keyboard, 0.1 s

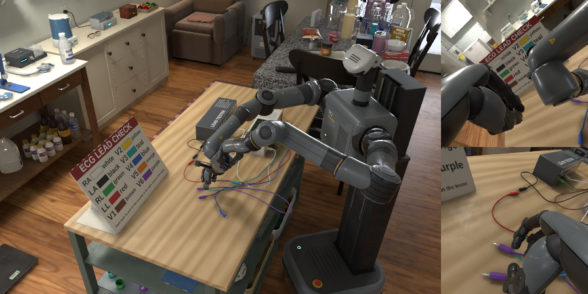R -70 1073 1269, -30 95 -11, -2 10 99, 11, tips 17 27 107, 26 65 109, 6 44 75, -13 41 67. L 26 834 1100, -19 98 6, 93 20 -31, 0, tips 15 -42 122, 24 -52 125, 6 -51 125, -13 -51 121. Base. Camera 1129, 0 57 82, 100 0 0

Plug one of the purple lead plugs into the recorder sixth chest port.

R> d1 f13 s4
